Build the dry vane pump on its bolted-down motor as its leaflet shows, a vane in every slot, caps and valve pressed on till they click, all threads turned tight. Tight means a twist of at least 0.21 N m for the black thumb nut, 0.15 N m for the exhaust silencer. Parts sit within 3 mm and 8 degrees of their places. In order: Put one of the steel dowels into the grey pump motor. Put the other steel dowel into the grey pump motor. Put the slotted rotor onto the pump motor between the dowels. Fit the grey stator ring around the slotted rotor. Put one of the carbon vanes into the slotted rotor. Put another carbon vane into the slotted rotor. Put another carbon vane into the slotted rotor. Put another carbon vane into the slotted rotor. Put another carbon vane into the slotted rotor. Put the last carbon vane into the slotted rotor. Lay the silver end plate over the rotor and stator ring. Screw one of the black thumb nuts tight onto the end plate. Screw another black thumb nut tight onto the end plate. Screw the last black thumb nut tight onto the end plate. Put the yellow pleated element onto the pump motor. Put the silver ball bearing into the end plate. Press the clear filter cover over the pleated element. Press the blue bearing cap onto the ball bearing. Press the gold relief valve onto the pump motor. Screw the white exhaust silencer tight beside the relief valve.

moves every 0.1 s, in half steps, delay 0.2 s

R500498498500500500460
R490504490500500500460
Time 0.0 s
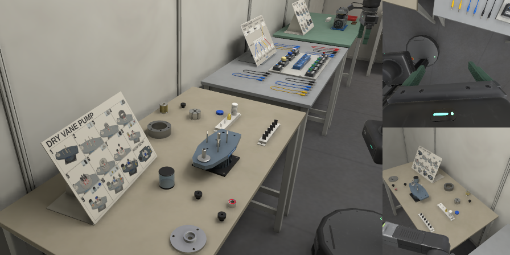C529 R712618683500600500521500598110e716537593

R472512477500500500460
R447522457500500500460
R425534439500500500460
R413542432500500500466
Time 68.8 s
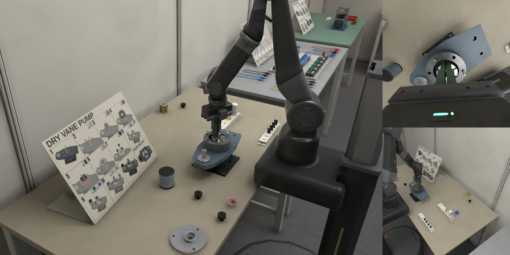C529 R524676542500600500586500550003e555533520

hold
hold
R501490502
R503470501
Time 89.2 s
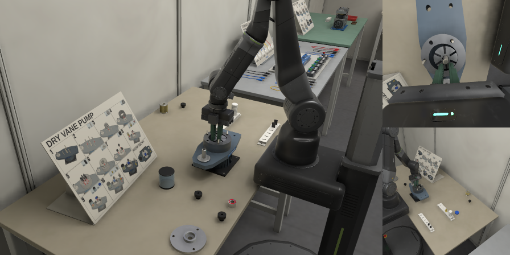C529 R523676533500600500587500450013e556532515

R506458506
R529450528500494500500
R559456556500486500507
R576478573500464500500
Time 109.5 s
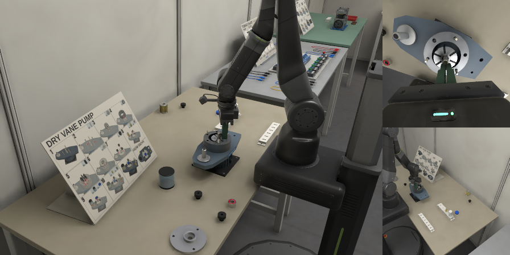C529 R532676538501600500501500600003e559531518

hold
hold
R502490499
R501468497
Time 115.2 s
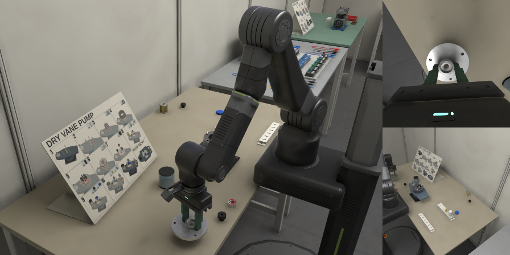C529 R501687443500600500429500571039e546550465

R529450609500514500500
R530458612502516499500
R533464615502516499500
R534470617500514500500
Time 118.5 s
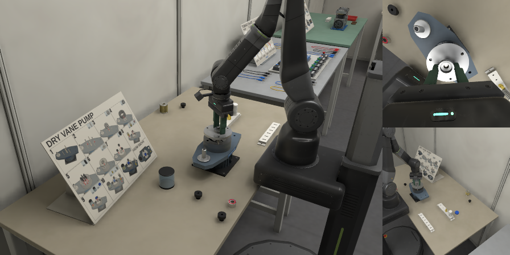C529 R526669538501600500459500591039e565529517

R501508502
R500508500
R502510499
R502510499
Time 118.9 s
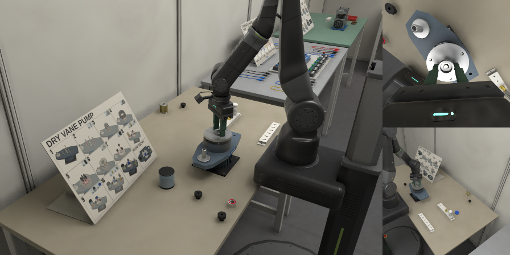C529 R526671538501600500459500591039e562530517

R500508500
R500508500
R502506499
hold
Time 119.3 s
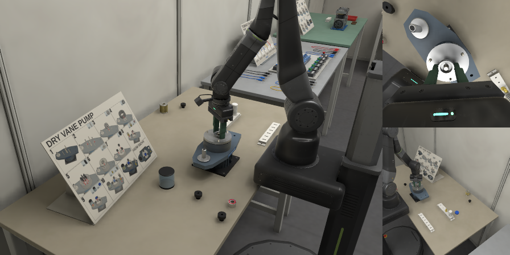C529 R526674538501600500459500591039e560531518

hold
R500498500
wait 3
R502500499500500500510
R502500499500500500509
hold
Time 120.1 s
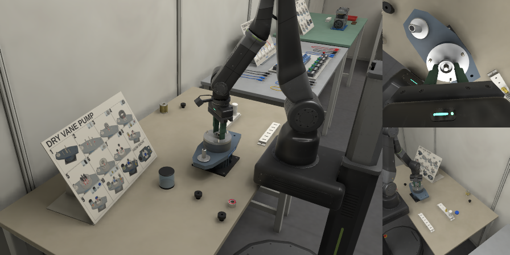C529 R526674538501600500459500591039e559531518

hold
R500496500
R499478498
R496460489500498500500
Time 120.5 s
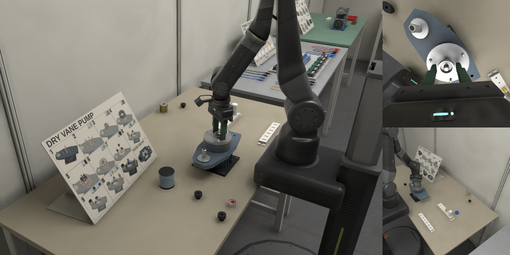C529 R526674538501600500459500591048e559531518

R485462450500484500500
R469474409500470500500
R460494389500464500500
R457510386500460500500
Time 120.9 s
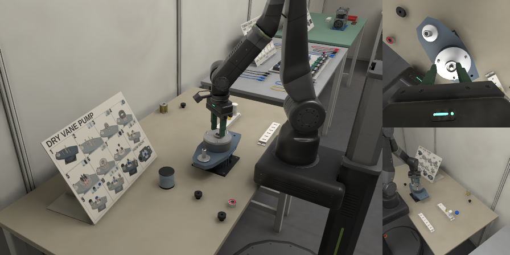C529 R524667530501600500452500588048e567529515

R457520386498458501500
R459526387498456501500
R466532402498456501500
R470538417498460501500
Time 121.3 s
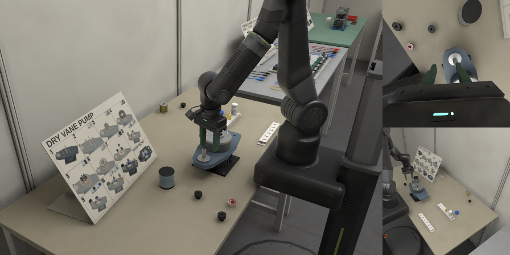C529 R513670502500600501425500566048e560532501

R476542436498476501500
R483546451
R488554464
R491558474
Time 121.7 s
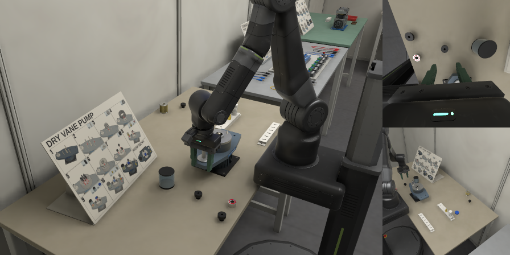C529 R508679487500600501414500550048e549538490

R495550487498500501500
R499536496
R502518499
hold
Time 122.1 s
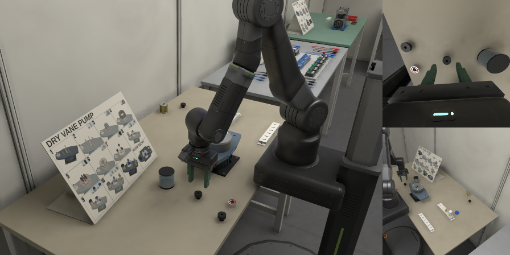C529 R506690483500600500414500550048e540545483

R503500501
hold
hold
hold
hold
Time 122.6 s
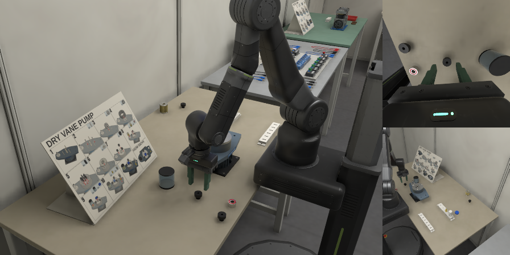C529 R506691483500600500414500550048e539546482

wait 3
R501510504
R502524506
R502536506
R501540504
R501532504
R501520504
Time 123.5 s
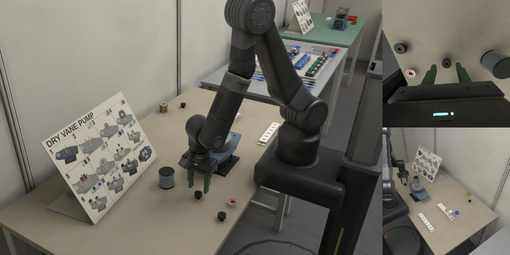C529 R506697483500600500414500550048e533551479

R501510502
hold
hold
R503498501500500500467
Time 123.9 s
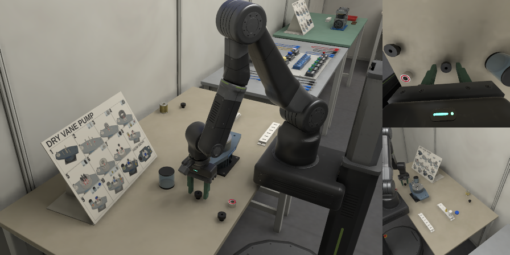C529 R506701484500600500414500550048e530553478

hold
hold
hold
hold
hold
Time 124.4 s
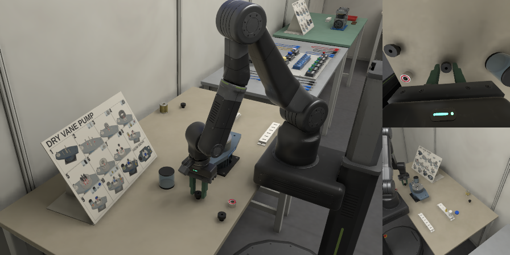C529 R506701484500600500414500550027e530553478

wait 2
R503476503
R504450507
R513424525
R522408545500496500500
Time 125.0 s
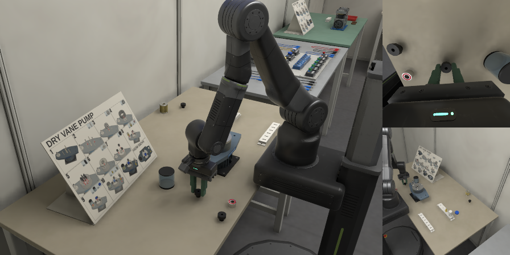C529 R507696484500600500414500550027e535549481

R528414558500478500500
R533430565500458500500
R532444567500438500500
R533450571502422499500
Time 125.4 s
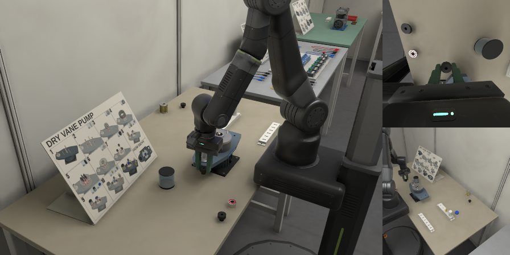C529 R512678496500600499406500535027e552535495

R539452582502418499500
R544452591502418499500
R546452596500420500500
R546456596502420499500
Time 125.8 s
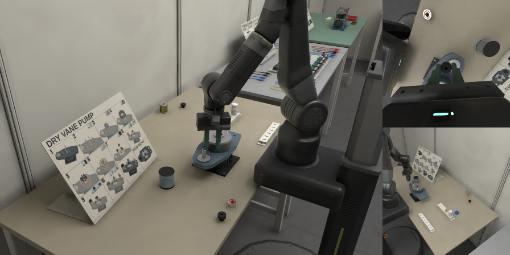C529 R520667514500600499403500475027e568529508

R542464585503420501500
R535476572502422499500
R527486561502438499500
R522496552502456499500
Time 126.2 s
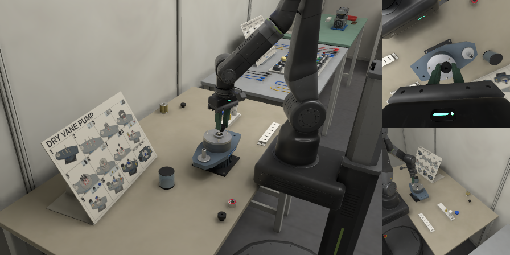C529 R529659530499600499429499429027e580526513

R523514547502478499500
R519528544502494499500
R512534528
R506532511
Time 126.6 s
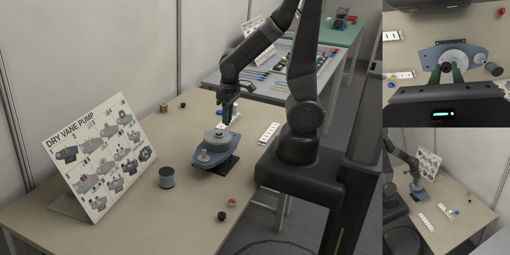C529 R534661543500600500451500413027e579526517

R503520501
hold
hold
hold
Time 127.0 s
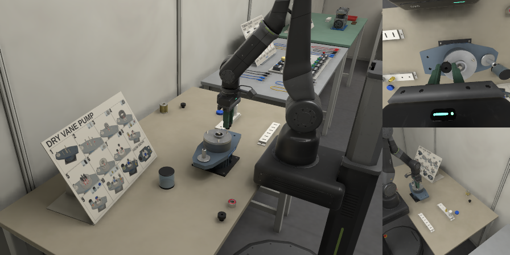C529 R535666544500600500451500413027e573527518

hold
hold
hold
R498500501
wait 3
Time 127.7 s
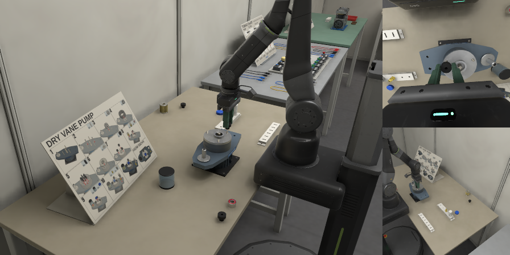C529 R535666544500600500451500413027e573527518

R502500499
R501504497
R501508497
R500510500
R501510502
R502510499
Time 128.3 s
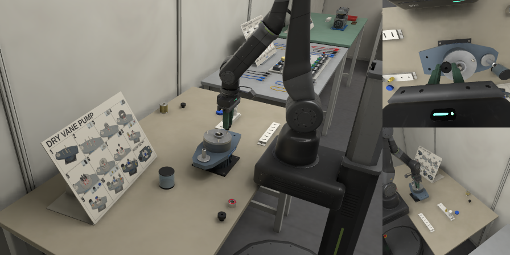C529 R535667544500600500451500413027e571528519

R502510499501500502500
R500512500
R500508500
R500500500
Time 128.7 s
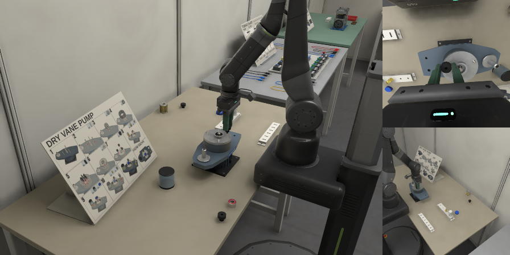C529 R535669544500600500451500413027e569528519

hold
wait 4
R500500500500548500500
R500500500498598501500
R500500500498614501500
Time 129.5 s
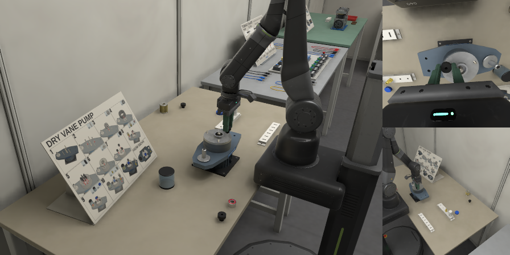C529 R535670544500600500447500415027e568529519

R500500500500614500500
R500500500500614500500
R498500501500616500500
R498500501500616500500
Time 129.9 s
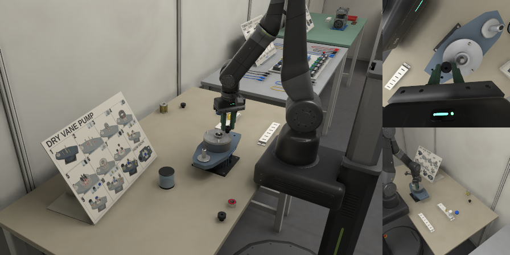C529 R535670544500600500401500486027e568529519

R498500501501614502500
R498500501501614502500
R498500501498616501500
R498500501501616502500
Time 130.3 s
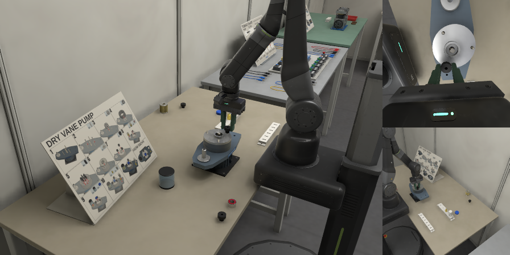C529 R535670544500600500426500568027e568529519

R498500501501614502500
R498500501498614501500
R498500501500616500500
R498500501501616502500
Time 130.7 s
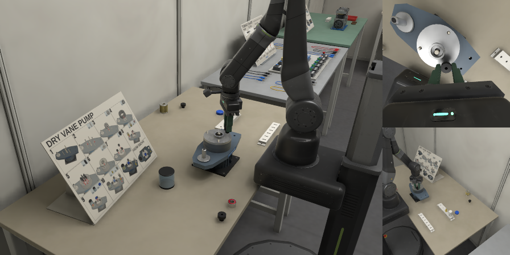C529 R535670544500600500506500600027e568529520

R498500501501614502500
R498500501500614500500
R498500501499614503500
R498500501501616502500
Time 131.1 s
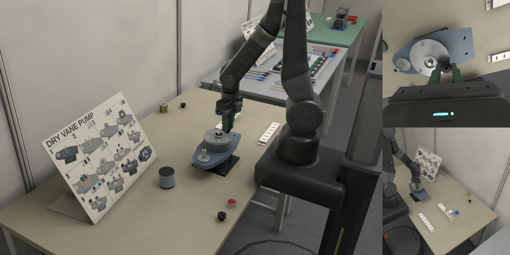C529 R535670544500600500581500559027e568529519

R498500501500616500500
R498500501501614502500
R498500501501614502500
R498500501499616503500
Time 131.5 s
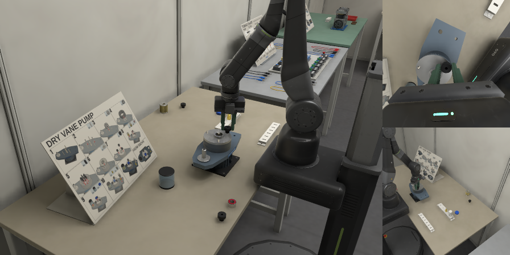C529 R535670544500600500597500474027e568529519

R498500501501616502500
R498500501500614500500
R500500500500606500511
R500500500501568502500
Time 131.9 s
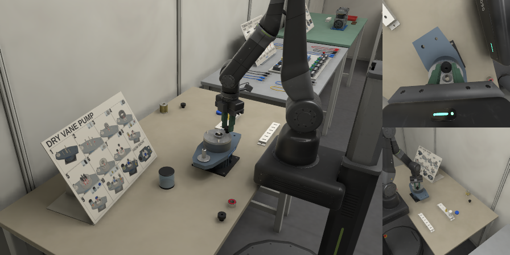C529 R535670544500600500541500409026e568529520

R500500500501526502500
R500500500500506500500
R500500500
hold
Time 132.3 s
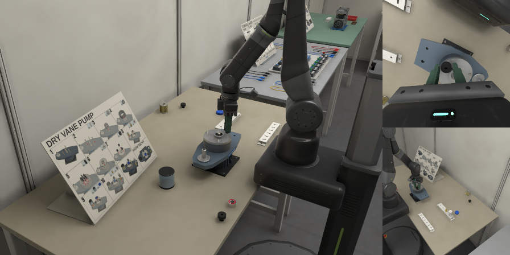C529 R535670544500600500500500400038e568529520

hold
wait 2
R502500499500450500500
R502500499500400500500
R500500500500386500500
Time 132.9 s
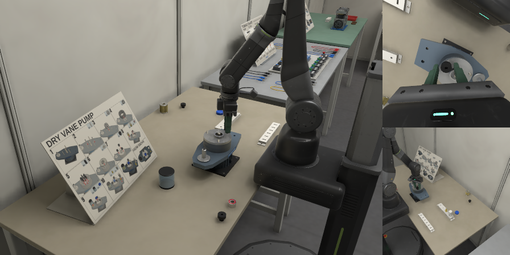C529 R535670544500600500505500400038e568529520

R500498500500386500500
R502498499500384500500
R502500499500384500500
R501500502500384500500
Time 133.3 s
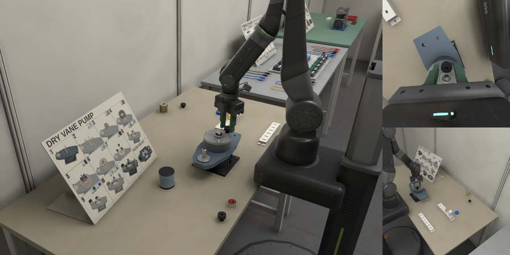C529 R535670544500600500580500440038e568529519

R501500502500384500500
R502500499500384500500
R502500499500384500500
R500498500500384500500
